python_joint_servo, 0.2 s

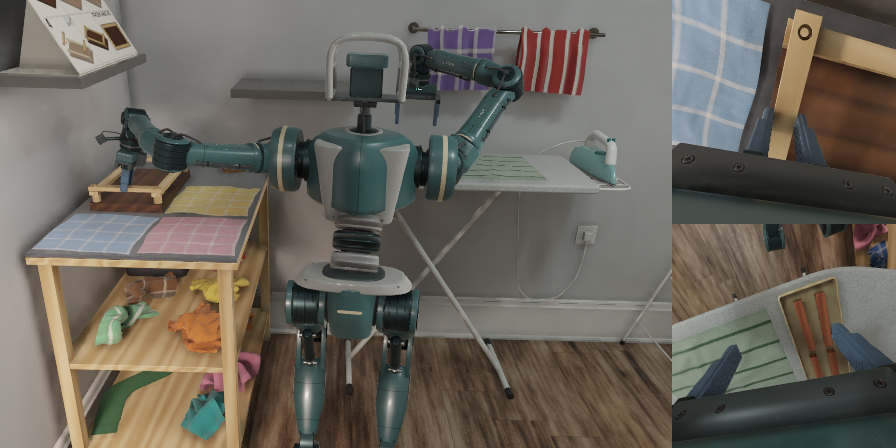R joints 143 35 -111 97 -47 97 -123, 388 -152 250, 0 0 -100, 0 100 0, 110. L joints 75 133 -74 96 -91 87 60, 84 704 77, -2 23 -97, 100 10 0, 25. Torso joints 244. Base. Camera -1487 -74 660, 92 8 -39, 10 -99 3
right.servo_j([2.501, 0.603, -1.944, 1.694, -0.815, 1.694, -2.149])
right.gripper.move(0.110)
left.servo_j([1.316, 2.329, -1.299, 1.670, -1.584, 1.519, 1.040])
left.gripper.move(0.025)
torso.move(0.244)
base.move(0.000, 0.000, 0.000)

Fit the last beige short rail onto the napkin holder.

right.servo_j([2.502, 0.592, -1.942, 1.685, -0.811, 1.698, -2.148])
left.servo_j([1.321, 2.317, -1.340, 1.661, -1.585, 1.501, 1.039])
left.gripper.move(0.011)
torso.move(0.243)
